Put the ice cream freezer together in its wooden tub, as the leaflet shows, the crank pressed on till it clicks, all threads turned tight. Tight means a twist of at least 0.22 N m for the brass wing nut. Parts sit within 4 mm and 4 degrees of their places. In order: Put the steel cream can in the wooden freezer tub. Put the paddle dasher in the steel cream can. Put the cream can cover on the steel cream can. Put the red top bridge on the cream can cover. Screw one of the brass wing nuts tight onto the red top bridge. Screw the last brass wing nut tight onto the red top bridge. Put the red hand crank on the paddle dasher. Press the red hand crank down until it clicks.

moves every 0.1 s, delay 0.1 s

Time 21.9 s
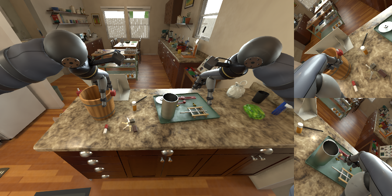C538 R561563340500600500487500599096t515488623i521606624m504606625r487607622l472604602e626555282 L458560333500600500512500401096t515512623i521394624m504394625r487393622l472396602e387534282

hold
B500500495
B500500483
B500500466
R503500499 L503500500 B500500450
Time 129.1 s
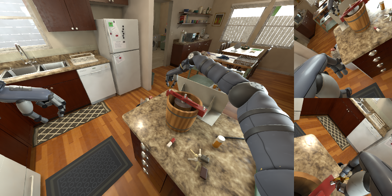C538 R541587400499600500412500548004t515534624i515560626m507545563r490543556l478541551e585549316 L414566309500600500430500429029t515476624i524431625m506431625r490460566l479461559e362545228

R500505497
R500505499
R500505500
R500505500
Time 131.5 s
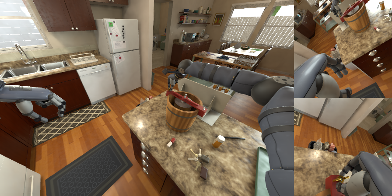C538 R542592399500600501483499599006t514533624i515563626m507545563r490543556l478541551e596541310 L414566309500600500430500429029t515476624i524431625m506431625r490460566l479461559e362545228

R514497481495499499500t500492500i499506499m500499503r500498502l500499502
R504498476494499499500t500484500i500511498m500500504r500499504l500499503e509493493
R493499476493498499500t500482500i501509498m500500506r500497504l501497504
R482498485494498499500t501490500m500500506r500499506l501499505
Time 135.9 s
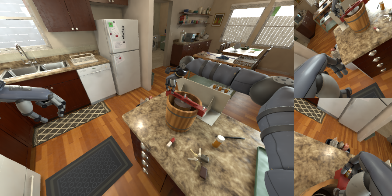C538 R540592393505599489460512591023t515519624i515570625m506543574r490540566l479539559e594541312 L414566310500600501430500429029t515476624i524431625m506431625r490460566l479461559e362545228

R509502507i499506501
Ri499506500
hold
R502500501i499504500
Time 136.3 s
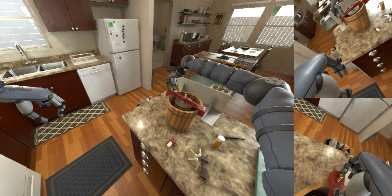C538 R542592397505599488459513590025t515519624i516574625m506543574r490540566l479539559e592543313 L414566309500600500430500429029t515476624i524431625m506431625r490460566l479461559e362545228

Rt500504500i499498500
R503500502501496500500t500505500i499489500
R504499502502494500500t500505500
R504499501503502500500t500504500i500495500
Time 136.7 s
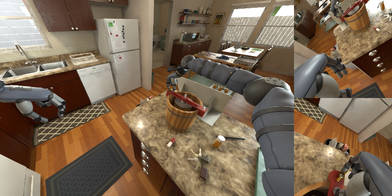C538 R542592397505599489457512589022t515521624i515574626m506543574r490540566l479539559e592543312 L414566309500600500430500429029t515476624i524431625m506431625r490460566l479461559e362545228

R502500501504512501500t500504500i500499499
R501501500505521502500i500499499
R500502501506527502500t501505500
R500501502506533501500t501502499i500495499e496486499
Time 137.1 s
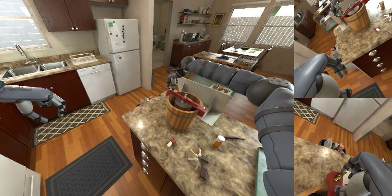C538 R543592398503600494470507595017t515526624i516572625m506543574r490540566l479539559e594542311 L414566309500600500430500429029t515476624i524431625m506431625r490460566l479461559e362545228

R500501502505537500500t501505498i500491498m500500498r500500498l500500498
R500500501503540500500t501509497i501488497m500500497r500500497l501500497
R500500501501542500500t501509498i501489498m500500497r500500497
R500500500500541500500m500500497r500500497l501501497e464493513
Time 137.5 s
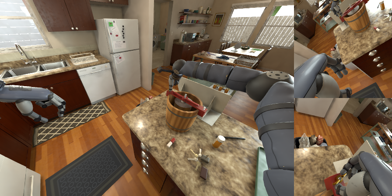C538 R542593399500600500522500598009t515530623i516566624m506543572r490540564l479539558e589537312 L414566309500600500430500429029t515476624i524431625m506431625r490460566l479461559e362545228

R500499499500538500500i500492498m500500497r500500497
R500500499500533499500t503508499i500491498m500500497l500500498
R500500499500528499500t504509498i500490497m500500497r500500497l500500498
R500500499500522500500m500500497l500500498
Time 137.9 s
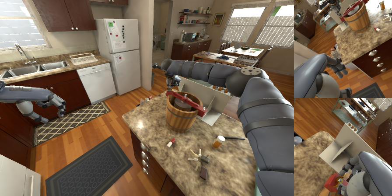C538 R542593399500600501570499571008t511531623i517564625m506543569r490540561l479540555e575537317 L414567309500600500430500429029t515476624i524431625m506431625r490460566l479461559e362545227

R501500499500516500500
R501500498499509500500i499490497m500500497r500501498l500501498
hold
hold
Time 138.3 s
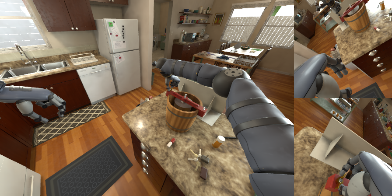C538 R541593399501600501585499553007t508531623i518564625m506543565r490540558l479540553e567538319 L414567309500600500430500429029t515476624i524431625m506431625r490460566l479461559e362545227

Rm500501499r499501499l500501499
R501499499500500500500
hold
Rm500501499r500501499
hold
R500499499500500500500
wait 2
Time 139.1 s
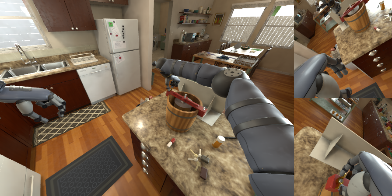C538 R541593400501600501585499553008t507531623i517563625m506545563r490542556l478542551e567538319 L414567309500600500430500429029t515476624i524431625m506431625r490460566l479461559e362545227

hold
R500499499500500500500
hold
hold
hold
